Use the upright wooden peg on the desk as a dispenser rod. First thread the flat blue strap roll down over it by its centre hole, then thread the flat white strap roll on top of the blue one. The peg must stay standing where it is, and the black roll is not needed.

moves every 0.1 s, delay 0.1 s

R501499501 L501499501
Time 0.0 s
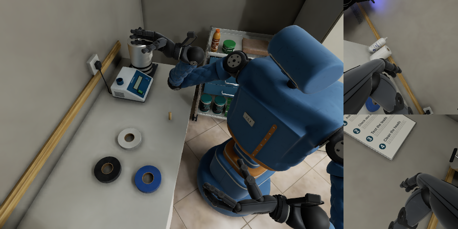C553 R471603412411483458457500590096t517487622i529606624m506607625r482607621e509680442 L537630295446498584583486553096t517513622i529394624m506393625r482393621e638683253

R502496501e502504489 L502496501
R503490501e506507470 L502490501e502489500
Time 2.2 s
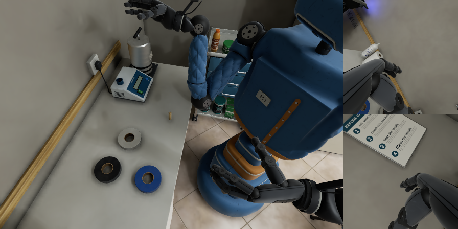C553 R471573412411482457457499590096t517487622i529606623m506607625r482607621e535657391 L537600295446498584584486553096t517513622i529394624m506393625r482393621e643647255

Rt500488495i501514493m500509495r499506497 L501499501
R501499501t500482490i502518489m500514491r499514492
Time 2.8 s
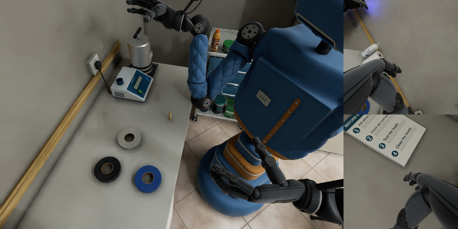C553 R471573412411483457457500590096t517465608i531627610m506628610r480626609e535657391 L537600295446498584584486553096t517513622i529394624m506393625r482393621e643647255

hold
R500501500t500503501i500497502m500496503r500497503
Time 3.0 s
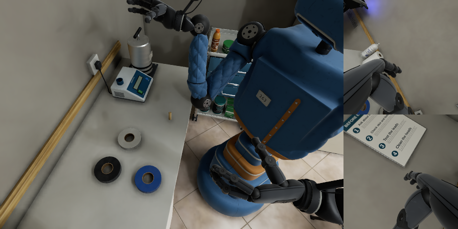C553 R471573412411483457457500590096t517464607i532628608m506631608r480629605e535657391 L537600295446498584584486553096t517513622i529394623m506393625r482393621e643647255

R497509494502499499500t500502501i500497502m500499501e501514516
R494520486504497498500t500509506i500492505m500496502e500524532
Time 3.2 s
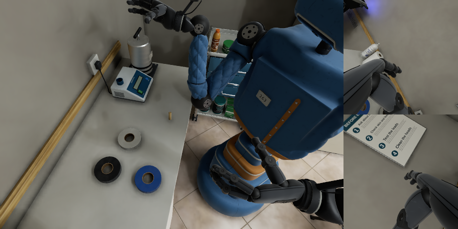C553 R471574411411483457457500590096t517464607i532628608m506629609r480629606e535657391 L537600295446498584584486553096t517513622i529394624m506393625r482393621e643647255

R491530480506494496500t500501500i500500501m500500501e501529543
R489536476508492494500t500508505i500496502m500497502e502528550
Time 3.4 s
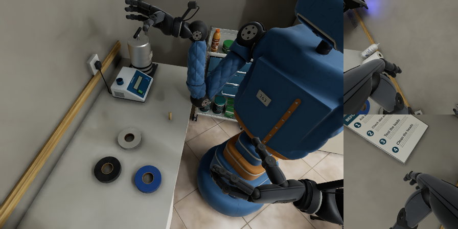C553 R469580407412487454454497589096t517468610i531624610m506628609r480626608e535663397 L537600295446498584584486553096t517513622i529394624m506393625r482393621e643647255

R489539474510492494500t500499499i500501500m500499502e502523553
R491540473510492494500t500504503i500498501m500499500e501517553
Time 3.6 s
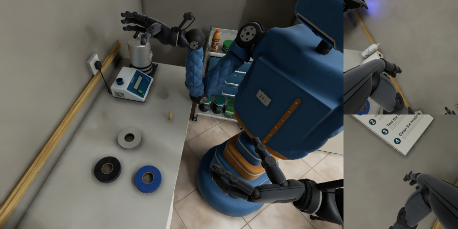C553 R466589401415495448449493586096t517470611i531624611m506627611r480626609e536669408 L537600295446498584584486553096t517513622i529394624m506393625r482393621e643647255

R492541472510491494500t500497498i500502500m500500501e504513542
R493541472510491494500i500501500e510511524
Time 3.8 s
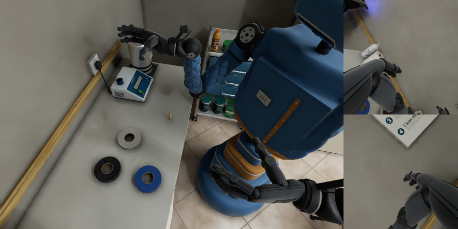C553 R464599394418503443443489582096t517471611i531624611m506627611r480626609e536673420 L537600295446498584584486553096t517513622i529394623m506393625r482393621e643647255

R494541472510492493500e512510513
R496540472510492494500m500499500e512508509
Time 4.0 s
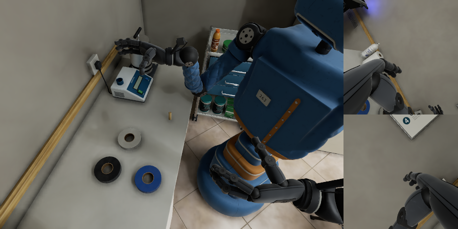C553 R463609387422511438437486577096t517469610i531625611m506627612r480626609e538676426 L537600295446498584584486553096t517513622i529394624m506393625r482393621e643647255

R497540472510491494500e511508507
R498541472509491494500e509506506
